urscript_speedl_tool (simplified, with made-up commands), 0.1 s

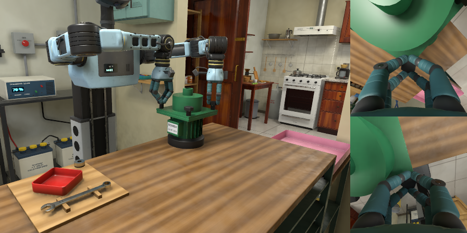R -50 190 994, -1 100 0, -87 -1 -48, 0, tips 20 -2 130, 19 10 130, -19 5 130, -19 -8 130. L 162 190 994, 0 100 0, 15 0 99, 0, tips 19 7 130, 19 -7 131, -19 -8 130, -19 6 130. Base. Camera 1253, 1 25 97, 100 -3 0

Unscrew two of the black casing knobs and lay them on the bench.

right: speedl(in_tool([0.001, 0.001, -0.005, 0.00, 0.00, 0.00]), a=5)
right: rq_move(255)
right: set_thumb([0.000, 0.000, 0.000])
right: set_index([0.000, 0.000, 0.000])
right: set_middle([0.000, 0.000, 0.000])
right: set_ring([0.000, 0.000, 0.000])
left: speedl(in_tool([0.000, -0.004, -0.007, 0.00, 0.00, 0.00]), a=5)
left: rq_move(255)
left: set_thumb([-0.005, 0.025, 0.019])
left: set_index([0.000, -0.034, 0.035])
left: set_middle([0.000, -0.031, 0.025])
left: set_ring([0.000, 0.030, 0.035])
set_base([0.000, 0.000, 0.00])
